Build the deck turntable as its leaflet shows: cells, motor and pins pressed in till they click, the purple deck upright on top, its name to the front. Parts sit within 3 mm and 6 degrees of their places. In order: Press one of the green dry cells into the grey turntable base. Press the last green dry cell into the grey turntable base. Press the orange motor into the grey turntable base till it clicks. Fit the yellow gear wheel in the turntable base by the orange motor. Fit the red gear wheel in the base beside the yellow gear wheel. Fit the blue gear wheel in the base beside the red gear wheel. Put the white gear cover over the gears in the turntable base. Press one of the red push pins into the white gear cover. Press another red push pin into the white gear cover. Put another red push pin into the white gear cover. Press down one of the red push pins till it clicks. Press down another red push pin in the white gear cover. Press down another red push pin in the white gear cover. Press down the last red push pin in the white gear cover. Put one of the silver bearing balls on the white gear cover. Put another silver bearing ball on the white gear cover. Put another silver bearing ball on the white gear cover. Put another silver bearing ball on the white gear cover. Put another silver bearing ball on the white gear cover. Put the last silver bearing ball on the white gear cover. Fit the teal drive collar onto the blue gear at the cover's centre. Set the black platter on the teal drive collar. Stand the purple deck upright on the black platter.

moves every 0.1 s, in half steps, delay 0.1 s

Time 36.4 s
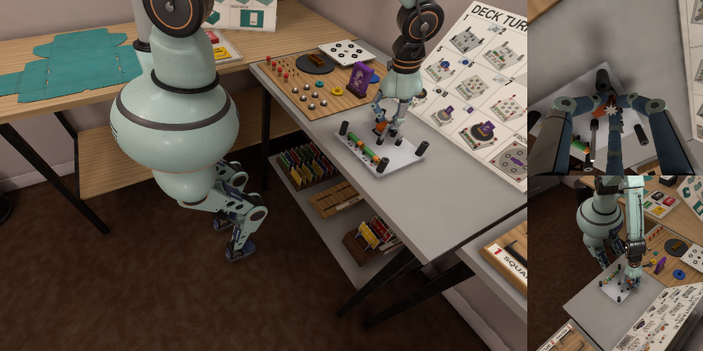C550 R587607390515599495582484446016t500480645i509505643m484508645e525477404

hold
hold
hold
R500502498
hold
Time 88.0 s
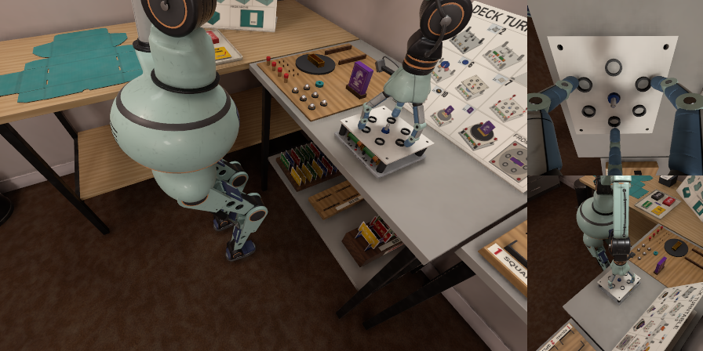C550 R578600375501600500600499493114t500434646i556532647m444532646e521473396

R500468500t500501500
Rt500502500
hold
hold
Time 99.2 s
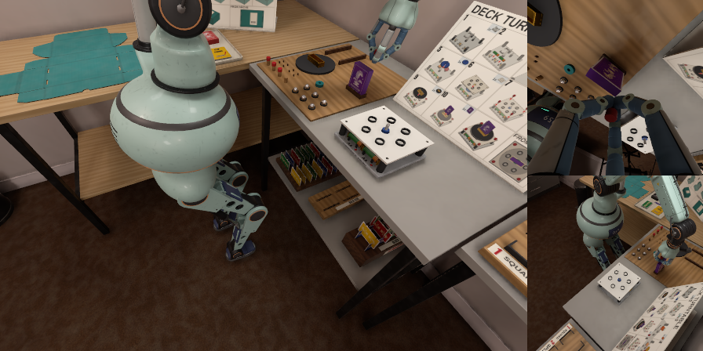C550 R581584434481598496556507418000t500491644i505501642m492504644e521474421

R513536595501486506500t500508495i491497495m512492492
R512544591499488506500t500509495i490496494m513491491
R510556580499490504500t500511494i488495492m515490489
R509568566501492504500t500512493i487494491m517490488
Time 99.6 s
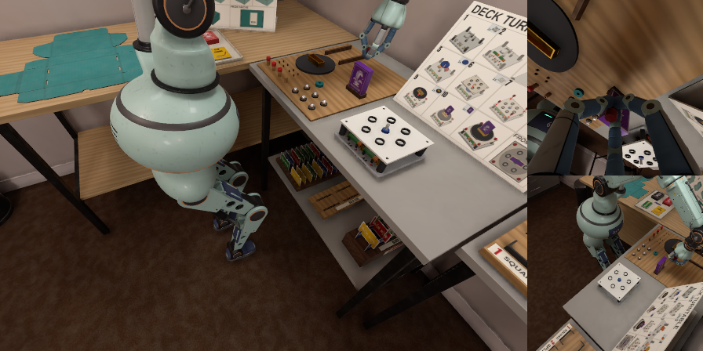C550 R584593454477597492564509424000t500491644i505501642m492504644e528486432

R507572547501494502500t500513492i485493490m519488486
R504566528
R501550515m518488486
R501536506500498500500t500508495i492497495m512491491
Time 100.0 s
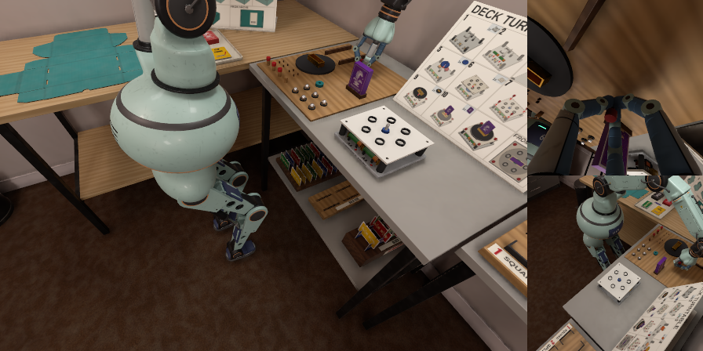C550 R585607464475597491566510426000t500491644i505501642m492504644e533499439

R500518500t500508496m512492492
hold
hold
R500500500
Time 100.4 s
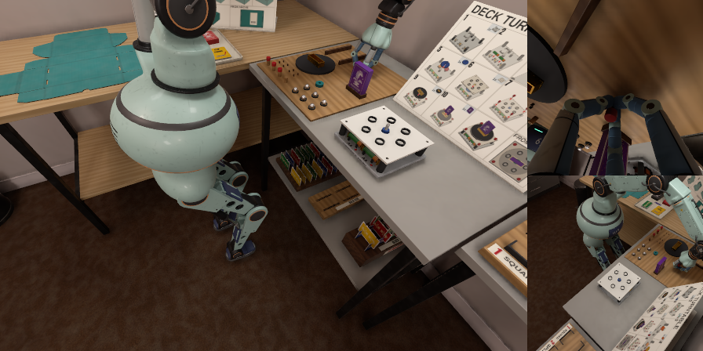C550 R585611464475596491567510427000t500490644i505501642m492504644e534502440

Rt500506496i494498496m509494494
Rt500502499i498499499m503498498
Rt500499500i499500500m500499500
Rt500501500i499500500m501500500
Rt500501500
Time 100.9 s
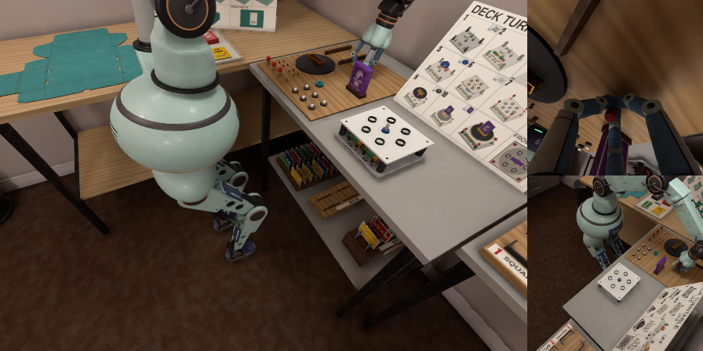C550 R585611464475596491567510427002t500489644i506501643m491505645e534502440

hold
hold
Ri499499499m502499499
R500498500t500500499i500500499m501499499
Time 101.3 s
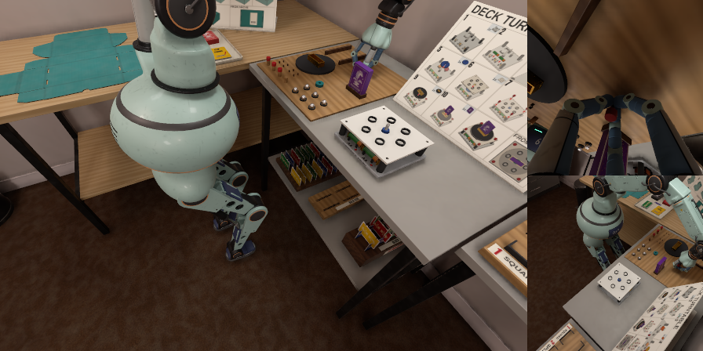C550 R585611464475596491567510427003t500489645i506502643m490505645e534502440

R502496500
R502496500i500500499m501499498
hold
hold
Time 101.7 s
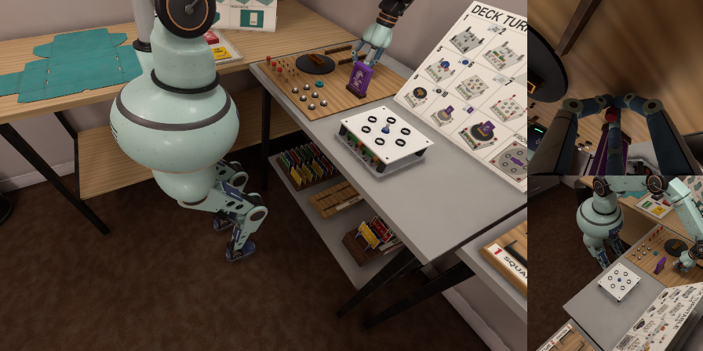C550 R585610464475596491567510427004t500489644i507502642m491505645e534502440

hold
Rt500501499
hold
hold
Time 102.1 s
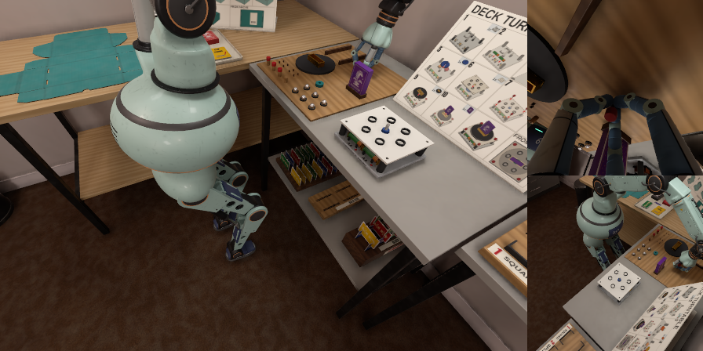C550 R585610464475596491567510427004t500489644i507502642m490505644e534502440

Ri499500500
hold
Rt500499500i501501500m499500500
Rt500498500
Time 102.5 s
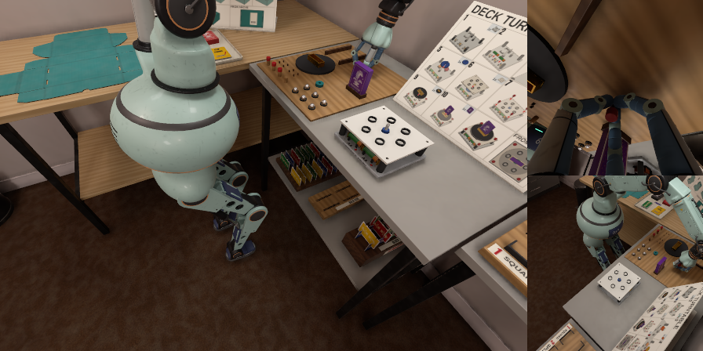C550 R585610464475596491567510427004t500489644i507502642m490505644e534502440

Rm499500500
hold
Rt500498501i504503502m497502501
Rt500497502i505504503m497503502
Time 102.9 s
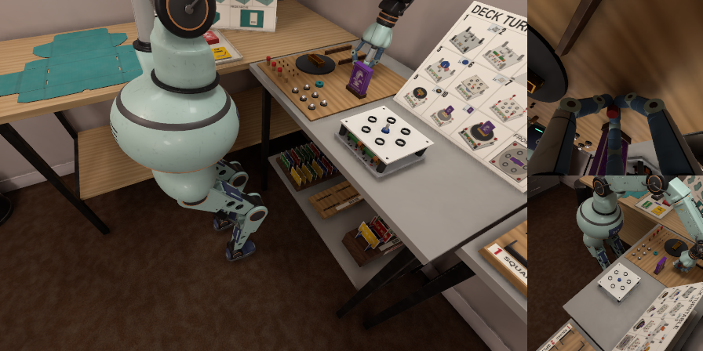C550 R585610464475596491567510427006t500487644i508503642m489505644e534502440

Rt500497502i506504503m497503502
Ri504503503
Rt500499501m498501501
Rt500499501i501502501
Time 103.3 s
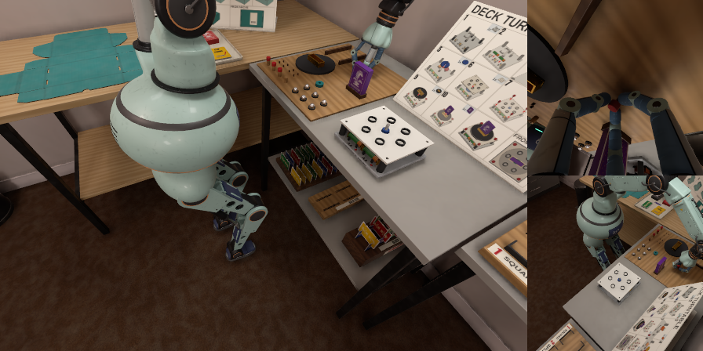C550 R585610464475596491567510427016t500484646i514507645m486508646e534502440

hold
hold
hold
hold
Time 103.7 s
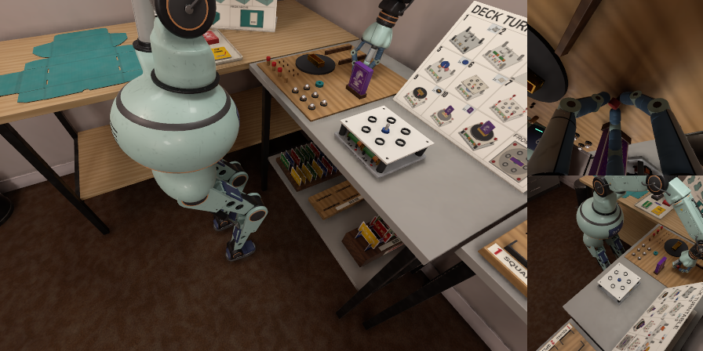C550 R585610464475596491567510427018t500483647i514509646m485509646e534502440

R502500500501500496500
R502500500502500490500
R502498500505500489500
R502496500505500487500
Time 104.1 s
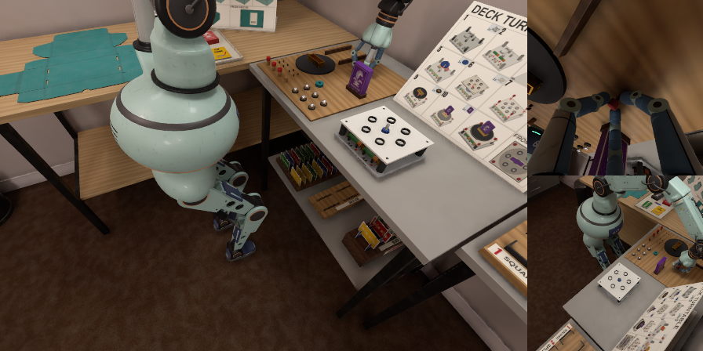C550 R586610464479597492567509427019t500483647i515509646m485509647e533500440

R504498499506500485500
R504500501506500485500
R504500501504500484500
R504498501504500484500
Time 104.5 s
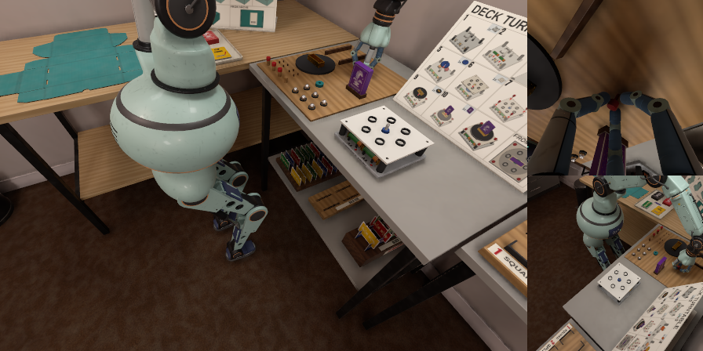C550 R587610464489599496568505427019t500483647i515509646m485509647e531495439

R502498499505500487500
R502500499505500489500
hold
hold
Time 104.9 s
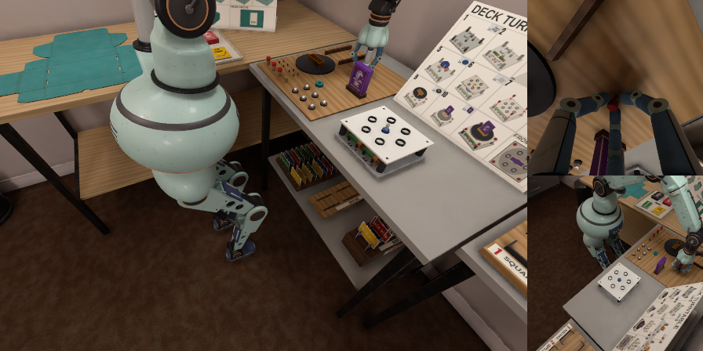C550 R588610464499600499568500427019t500483647i515509646m485509647e528490438

hold
hold
R501498504
R503496507
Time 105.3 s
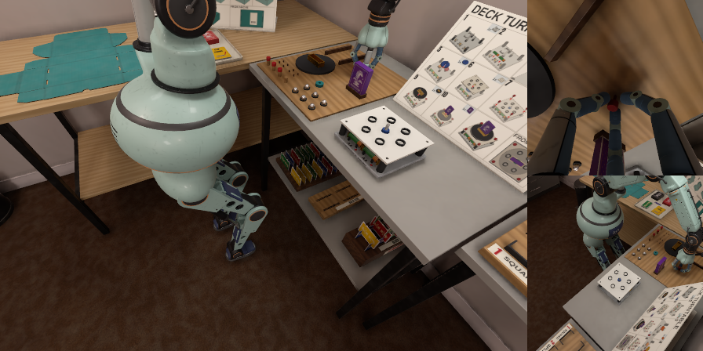C550 R588610464500600499568500427019t500483647i515509646m485509647e528490438

hold
R500498500
R500498500
hold
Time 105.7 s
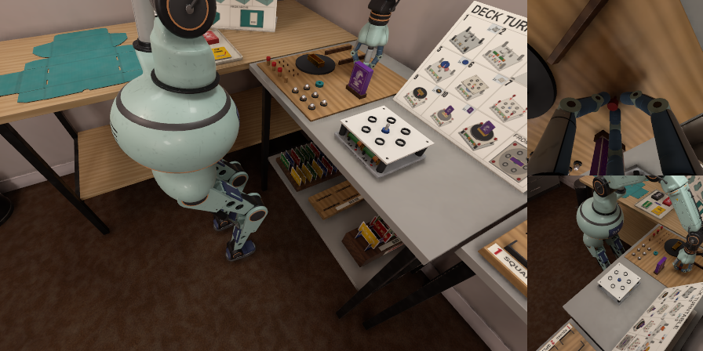C550 R588609465500600499568500427019t500483647i515509646m485509647e528490438

hold
Rt500505500i496497500m504498500
hold
Rt500503500i496497500m502499500
